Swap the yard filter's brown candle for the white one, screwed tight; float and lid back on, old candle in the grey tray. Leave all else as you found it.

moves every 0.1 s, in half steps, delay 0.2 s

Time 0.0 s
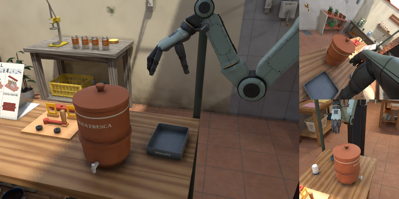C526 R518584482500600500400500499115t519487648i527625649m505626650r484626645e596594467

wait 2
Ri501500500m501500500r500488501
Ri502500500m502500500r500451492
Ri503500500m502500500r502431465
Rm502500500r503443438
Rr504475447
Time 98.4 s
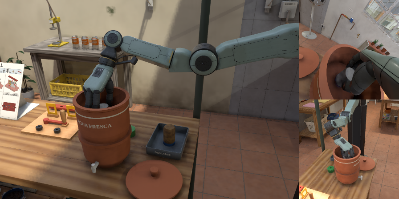C526 R454613458500600500446500416043t519524649i531587650m508587649r487549572e549570468

R500500498500550500500t501514498i499494499m500494499r500501497
R500500498500560500500t501512498m500495499
R500500500500568500500i499495499r500501498
R500500500500572500500t502514498i499494499m500494499r500502499
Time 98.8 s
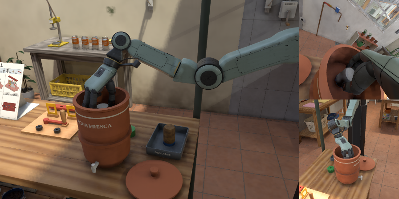C526 R454613458500600500419500441044t519523649i531587650m508587650r487550568e555585464

R500500498502576498500t502516497i499493499m500493498
R500500498502578498500t503518497i499492499m500492498
R500500498500578500500
R500500498502578500500t503517497
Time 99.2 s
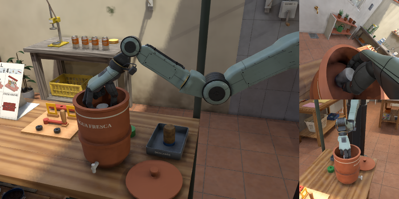C526 R454613458500600500400500495044t519523649i531587650m508587650r487552567e560594456

R500500498502580498500t502516497i499493498m500493498
R500500498502582498500
R500500498502580500500t502515497m500494498
R500500498502578500500t502517497m500493498
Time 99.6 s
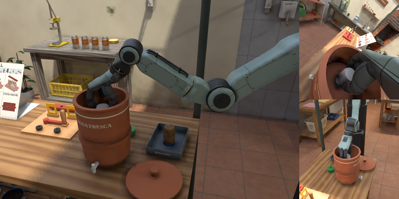C526 R454613458500600499415500553044t519524649i531587650m508587650r487552567e559594447

R500500498502576498500t503520496i499491498m499491497
R500500498502570498500t503523495i498489498m499489497
R500500498502562500500
R500500498500550500500
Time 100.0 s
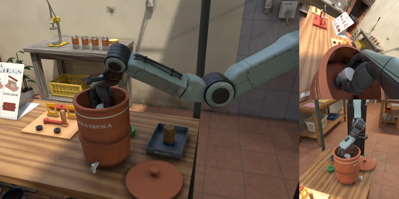C526 R454613458500600500458500591043t519524649i531587650m507587649r487552567e553582439

R500500498500538498500t502516497i499492499m500492498
R500500498500526498500t501505500i500497500m500498500
R500498498500514500500t500499500i501500500m500501500
R500500498500502500500i500501500
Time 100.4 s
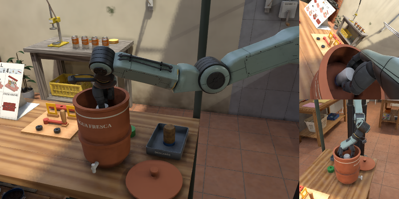C526 R454613457500600500487500599044t519524649i531588650m507588650r487552567e547569437

R500500500500492500500t500499500
R500500500500476500500t500499500i499501500m500501500
R500500500500458500500t500497500i500503500m500503500
R500500500500448500500t500496500i500504500m500504500
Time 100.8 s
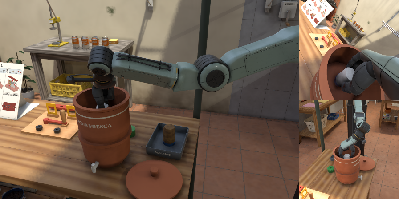C526 R454613457500600500480500598048t519522649i531590650m507590650r487552567e548573437

R500500500500442500500t500497500
R500500502500440500500i500501500m500501500r500498504
R502502502500434500500m501500500r500499506
R500502502500428500500r500499506
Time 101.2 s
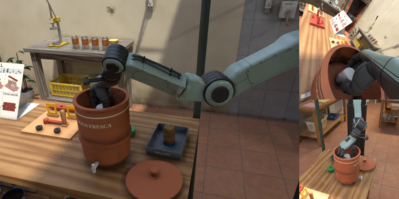C526 R454613457500600500440500580055t519519649i531593650m507593650r487552568e555587441

R500500502498424500500r500499506
R500498502498422500500r500498505
R500500502498422500500r500498505
R500500502498422500500
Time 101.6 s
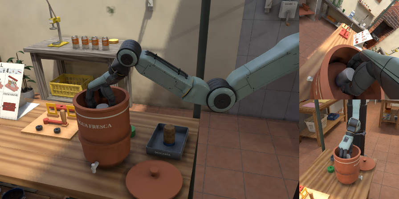C526 R454613457500600501406500534055t519519649i531593650m508593650r487549577e560595449

R500500502498422500500
R500500502498424500500
R500500502496426500500
R500500500496428500500
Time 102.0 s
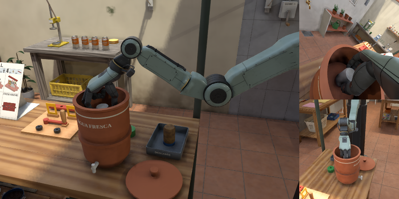C526 R454613457500600502403500474055t519519649i531593650m508593650r487548580e559592459

R500500500498432500500
R500500502498438500500t500501500i500499500
R502498502498448498500t500504500i500496500m500496500
R502498502498458498500t500505500i500495500m500495500
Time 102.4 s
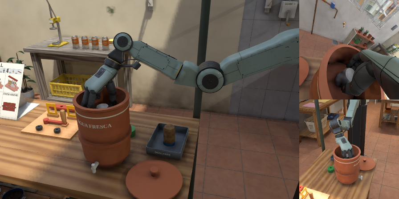C526 R454613457499600501429500429055t519519649i531593650m508593650r487548580e553580466

R500498500498470500500t500505500i500494500m500495500
R500498498500482500500t500501500i500499500m500501500
R500500498500490500500t501512498i499495499m500496499r500500498
Rt502527493i499488497m500489496r500500496
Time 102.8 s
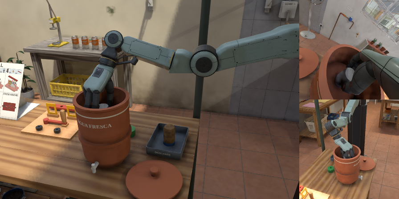C526 R454613457500600500449500414047t519522649i531588650m508589650r487548580e548568468

Rt503539488i498482495m499483494
Rt503537489r500500496
Rt503535490i498482496m499484495r500500497
R498498498500506500500t503533491i499483496m500485496r500500497
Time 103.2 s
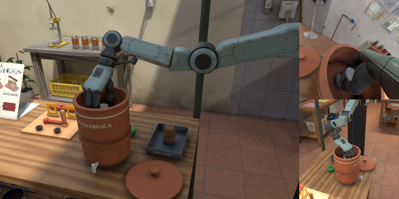C526 R454613458500600500450500413043t520525648i530587650m508587649r487548575e548567468

R498498500500514500500t502530492i499485497m500487497r500501497
R498498500500526500500t502526494i499488498m500489497r500501497
R500498498500538500500t501522495i498490498m500491497r500501497
R500500498500550500500t501517496i498492498m500493498r500501497
